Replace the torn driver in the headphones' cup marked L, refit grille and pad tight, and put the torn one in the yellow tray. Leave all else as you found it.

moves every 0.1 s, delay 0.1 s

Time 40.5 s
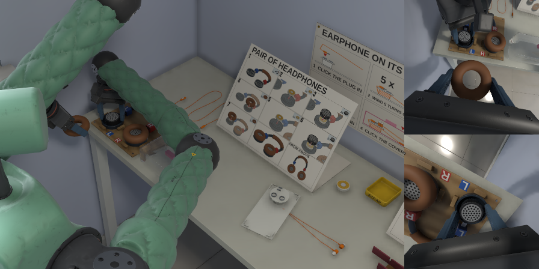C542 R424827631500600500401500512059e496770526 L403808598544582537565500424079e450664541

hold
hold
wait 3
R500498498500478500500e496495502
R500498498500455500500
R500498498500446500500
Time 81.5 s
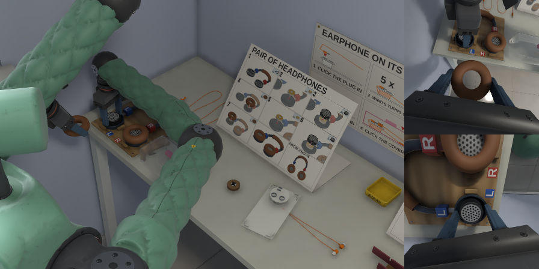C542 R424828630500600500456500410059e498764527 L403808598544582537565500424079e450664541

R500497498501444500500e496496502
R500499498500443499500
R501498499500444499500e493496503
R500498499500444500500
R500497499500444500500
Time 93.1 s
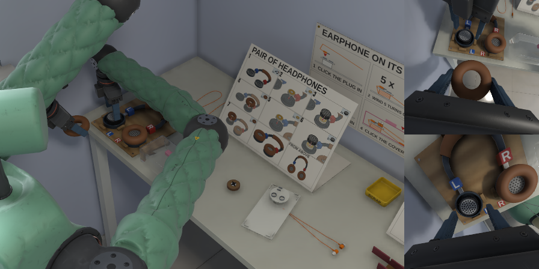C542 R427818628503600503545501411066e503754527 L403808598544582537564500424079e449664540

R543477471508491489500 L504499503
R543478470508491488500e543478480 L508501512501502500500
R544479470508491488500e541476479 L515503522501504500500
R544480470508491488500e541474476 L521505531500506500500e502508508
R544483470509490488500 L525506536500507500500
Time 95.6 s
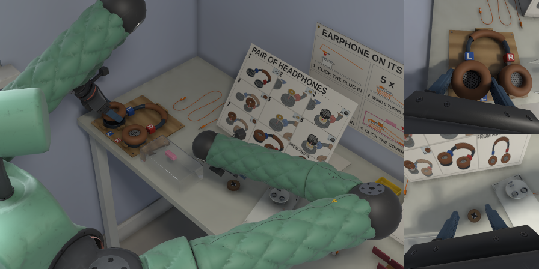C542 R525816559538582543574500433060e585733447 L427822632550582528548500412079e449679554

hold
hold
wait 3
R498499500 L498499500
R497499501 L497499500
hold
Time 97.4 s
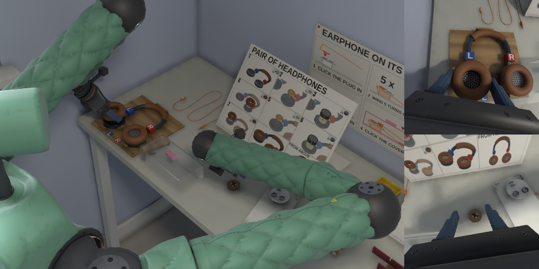C542 R525816560538582542574500433060e585733448 L427822632550582528548500412079e449679554

L499506500
L499505500
L499505499
hold
hold
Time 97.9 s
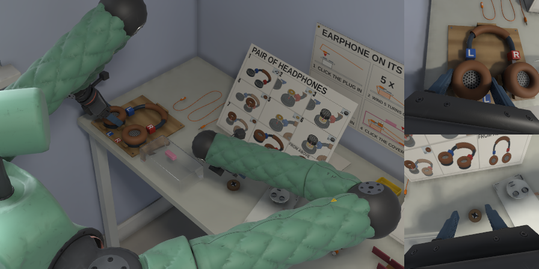C542 R525816560538582542574500433060e585733448 L427826632550582527548500412079e450683556

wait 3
L499502500
L499504500
L498506500
L499508500
L499510500
L499511500
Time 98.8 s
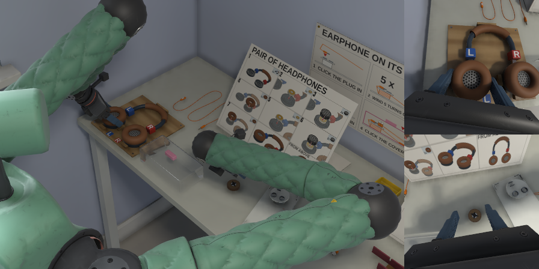C542 R525816560538582543574500433060e585733448 L427827632551581528548500412079e450684557

hold
hold
L499507500
L499503500
L499499500
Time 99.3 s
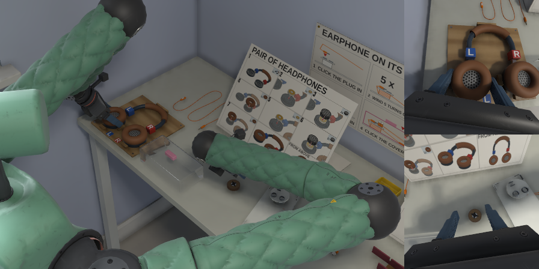C542 R525817560538582542574500433060e585733448 L427827632551581528548500412079e449684557

L499496500
L499495500
hold
hold
hold
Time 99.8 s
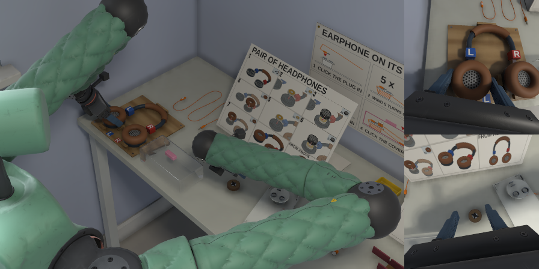C542 R525816560538582542574500433060e585733448 L427827632550582528548501412079e450683556

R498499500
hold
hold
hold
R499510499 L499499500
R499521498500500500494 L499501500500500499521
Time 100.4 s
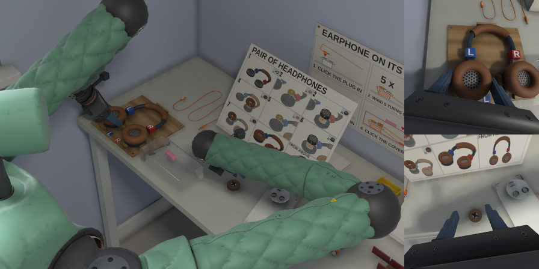C542 R525816560538582543574500433060e585733448 L427827632550582528548501412079e451683555

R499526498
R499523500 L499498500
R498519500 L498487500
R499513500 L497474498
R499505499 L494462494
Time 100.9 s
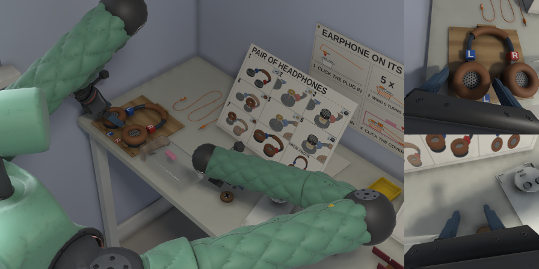C542 R525828560538582542574500433054e584740449 L427825632550582528548500412100e450682555

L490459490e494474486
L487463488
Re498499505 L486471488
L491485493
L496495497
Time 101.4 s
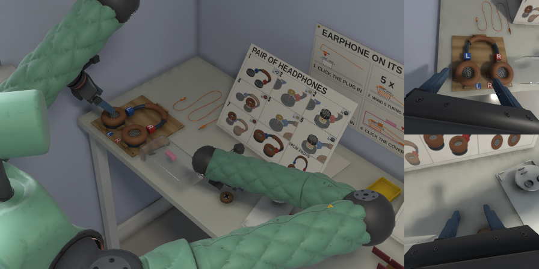C542 R525830559538582543574500433054e584741450 L422806627550582528548501412100e447668546

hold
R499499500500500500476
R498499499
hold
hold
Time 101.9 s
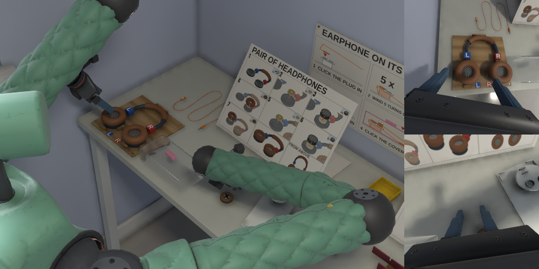C542 R525830560538582543574500433030e584740450 L422806627550582528548500412100e447667545

hold
hold
R499488499500500500509
R497477496500500500520
R493476485
R489483474500500499524
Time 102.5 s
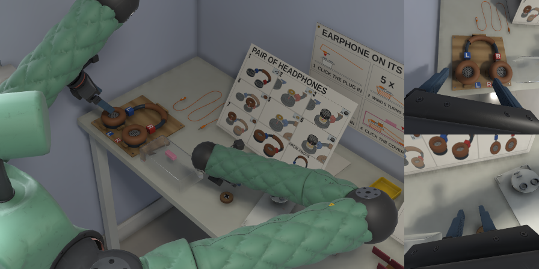C542 R524826559538582543574501433033e584738449 L422806627550582528548500412100e447667545

R487488471
R488491475
R493495485
R497498495
hold
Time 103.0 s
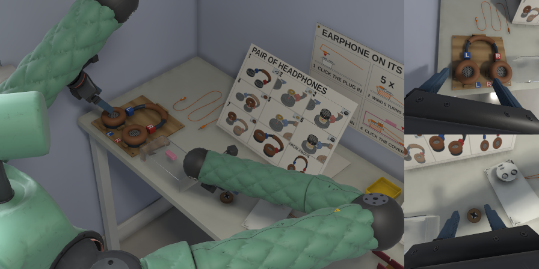C542 R520820547538582543574500433057e586736443 L422806627550582528548500412100e447667545

hold
hold
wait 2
R498507499
R498515499500500500496
R499518499e498511506
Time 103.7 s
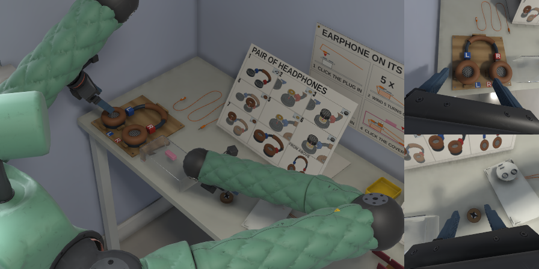C542 R519821547538582543574500433057e586737443 L422806627550582528548500412100e447667545

R499515500
R499512500 L498499500
R498509499
R499505499
hold
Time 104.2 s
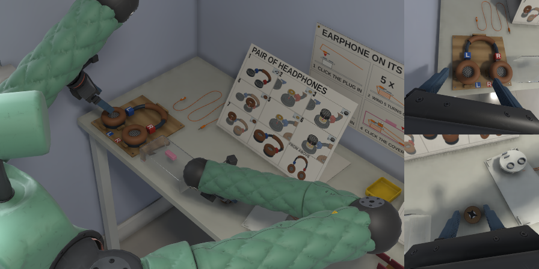C542 R519829547538582543574500433053e586741444 L421806627550582528548500412100e447667546

hold
R498498500500500500476
hold
hold
hold
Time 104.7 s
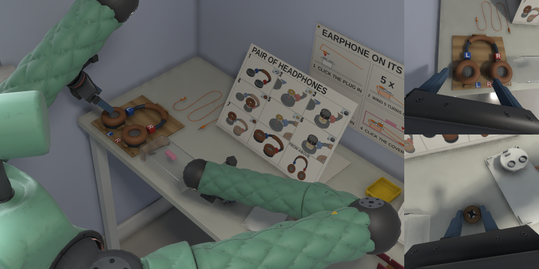C542 R519830547538582543574500433038e586741445 L421806627550582528548500412100e447667546

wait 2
R499486500
R501473499
R511466497
R523465496
R535466495500501500500
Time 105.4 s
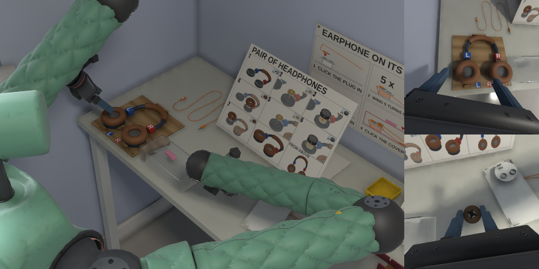C542 R523820546538582543574500433038e587736441 L421806627550582528548500412100e447667546

R542470494e508481464
R548475495500501500500
R552479497500501500500
R552487499500502500500
R553492502
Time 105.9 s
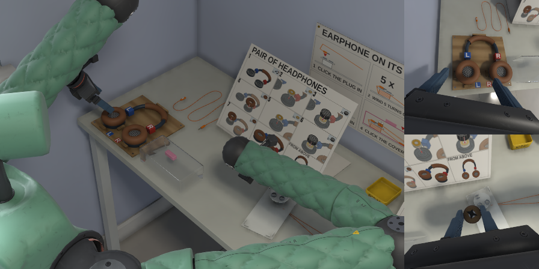C542 R545807544538582542574500432038e591727420 L421806627550582528548500412100e447667546

R555497504500502500500
R556498504500502500500
R556499504500503499500e501500489
R553499504500503499500
R553499505
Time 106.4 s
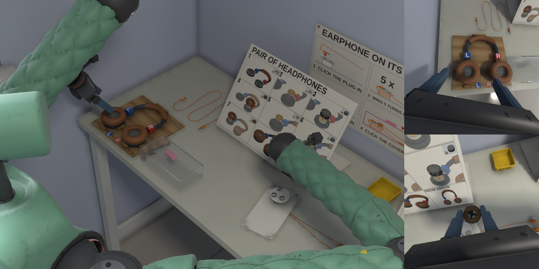C542 R574806545540583540571500429038e593727408 L421806627550582528548500412100e447667546

R555500505500502500500
R555502506500504500500
R555502507500506500500
R553503508500507499500e499502517
R554504508500509499500
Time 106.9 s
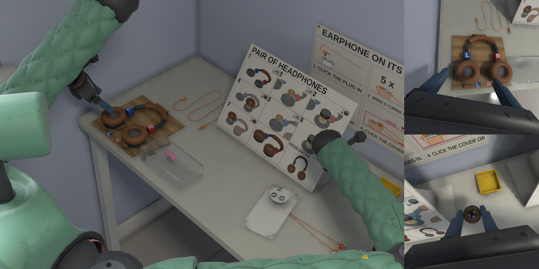C542 R607808549542583537565501424038e593729406 L422806627550582528548500412100e447667546

R554504508500510499500
R552504509501510499500
R542504507501508499500
R533503505500507499500
R517500503500504499500
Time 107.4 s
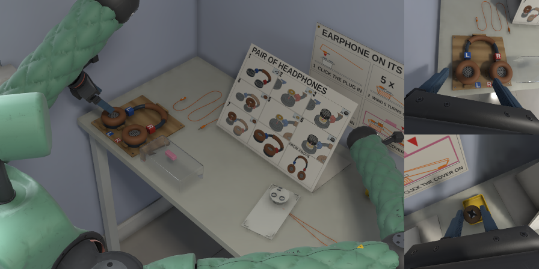C542 R632811552547583530553500415038e592731413 L421806627550582528548500412100e447667546

hold
hold
hold
hold
hold
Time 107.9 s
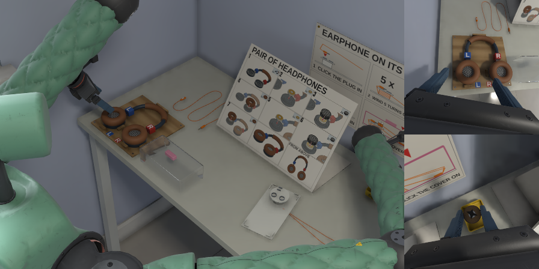C542 R636812553549582529550500414038e592732416 L421806627550582528548500412100e446667546

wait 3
R499507499e499504511
R499517499
R499525499
R499528499
R499524499
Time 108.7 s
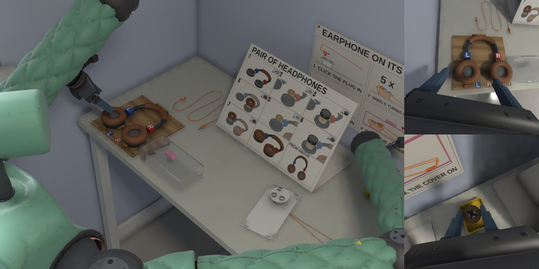C542 R637818553549582528550500413038e592734417 L421806627550582528548500412100e447667547

R498516500
R498512499
R498509499
R498505499
hold
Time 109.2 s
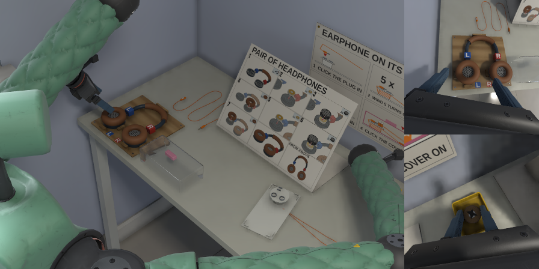C542 R637829553549582529550500414038e592739418 L421806627550582528548500412100e447667546

R499499500
hold
R499499500500500500510
R499499500500500500506
hold
hold
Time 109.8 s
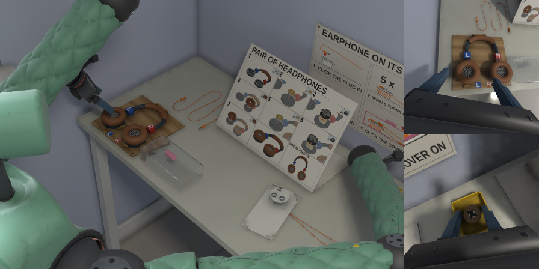C542 R636829553549582529550500414047e592739419 L421806627550582528548500412100e447667546

hold
hold
R498495499
R498487499e500498507
R498476499500500500506e499491505
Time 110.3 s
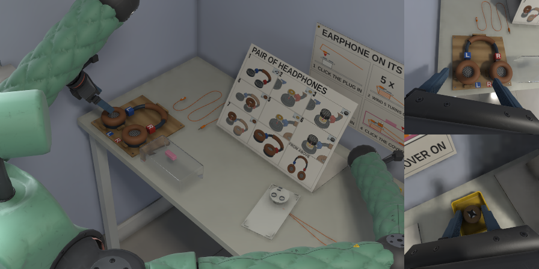C542 R636829553549582529550500414044e592739419 L421806627550582528548500412100e447667546

R495466498
R491461495500500500519
R485458492
R482458489500500500507
R482464490
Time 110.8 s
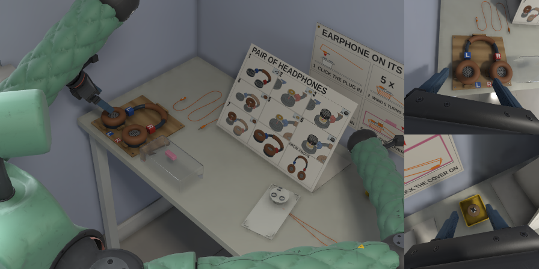C542 R632811550549582529550500414070e592731413 L421806627550582528548500412100e447667547

R486473492e499489497
R492484496e499493503
Re500502507
hold
hold
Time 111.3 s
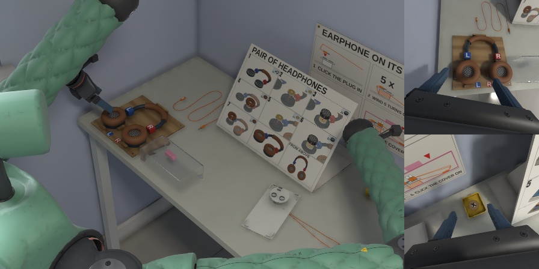C542 R628802548549582529550500414070e593726408 L421806627550582528548500412100e447667546

hold
hold
hold
hold
hold
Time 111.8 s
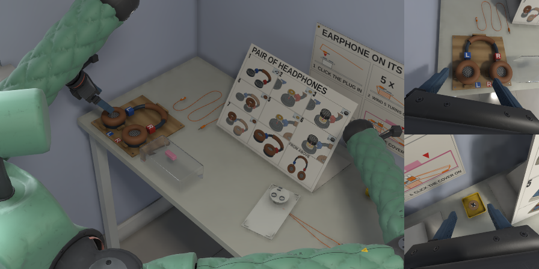C542 R628802548549582529550500414070e593727408 L421806627550582528548500412100e447667547

hold
hold
hold
hold
hold
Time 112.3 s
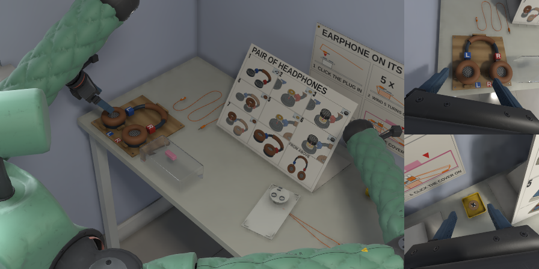C542 R628802548549582529550500414070e593727408 L421806627550582528548500412100e447667547

done
